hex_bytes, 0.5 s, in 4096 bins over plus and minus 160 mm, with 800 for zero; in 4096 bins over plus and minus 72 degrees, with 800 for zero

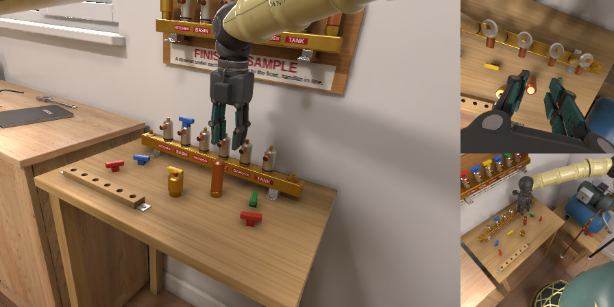R 18 223 602, 4 100 6, 88 -1 -47, 40. Camera 1131, 4 40 91, 100 -9 0

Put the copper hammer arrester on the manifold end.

6DC7B78E58057DD801982
